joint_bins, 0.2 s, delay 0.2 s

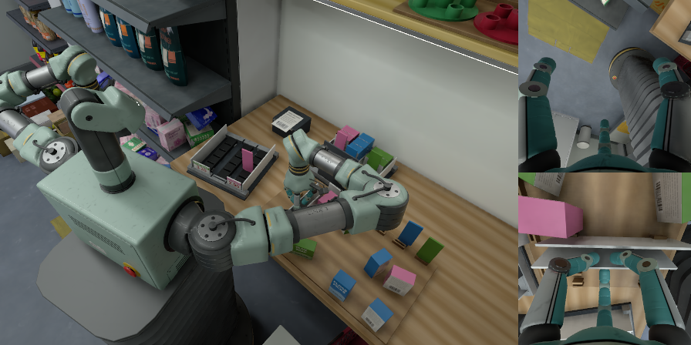R joints 93 51 -101 122 -128 107 80, 405 -259 72, -3 -12 -99, -73 68 -6, 19, tips 0 -18 146, 15 9 146, -15 9 146. L joints 110 89 -87 136 -122 134 -48, 272 401 205, 0 0 -100, 68 -74 0, 142, tips 0 82 147, 71 -41 147, -71 -41 147. Torso joints 381. Base. Camera -200 -450 929, 57 32 -75, 50 -87 1

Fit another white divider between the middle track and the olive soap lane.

128 128 128 128 128 128 128 35 128 128 128 128 128 128 128 128 128 128 128 128 128 128 128 128 255 128 128 128 128 128 128 128 128 128 128 128 128 128
